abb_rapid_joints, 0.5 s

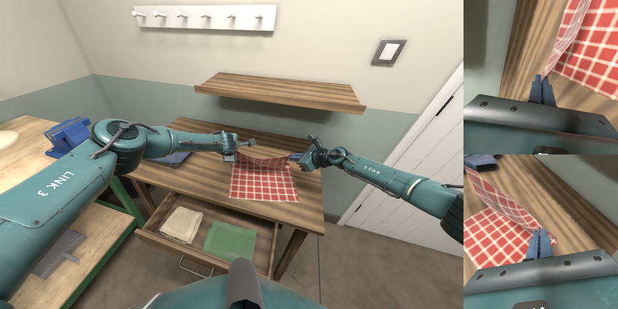R joints 64 39 -83 59 -66 21 -64, 689 -229 886, 66 48 -58, 71 -64 29, 2. L joints 85 3 -121 52 58 -33 -13, 704 23 897, 70 -13 -70, -71 2 -71, 2. Torso joints 437. Base. Head 3 40. Camera 114 5 1375, 76 4 -64, 5 -100 0
T_ROB_R: MoveAbsJ [64.3,39.3,-83.4,59.0,-66.2,21.4,-63.8], vmax, fine, tool0;
T_ROB_R: g_MoveTo 2.1;
T_ROB_L: MoveAbsJ [85.5,3.4,-121.5,52.3,57.9,-32.8,-12.8], vmax, fine, tool0;
T_ROB_L: g_MoveTo 1.9;
Set_torso [437.1];
Set_base [0.0,0.0,0.0];
Set_head [3.0,40.1];

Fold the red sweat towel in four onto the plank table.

T_ROB_R: MoveAbsJ [56.5,42.3,-76.6,63.3,-64.4,23.9,-83.6], vmax, fine, tool0;
T_ROB_R: g_MoveTo 0.0;
T_ROB_L: MoveAbsJ [84.1,6.7,-122.0,61.8,47.8,-35.8,-2.0], vmax, fine, tool0;
T_ROB_L: g_MoveTo 0.2;
Set_base [0.2,-0.1,0.0];
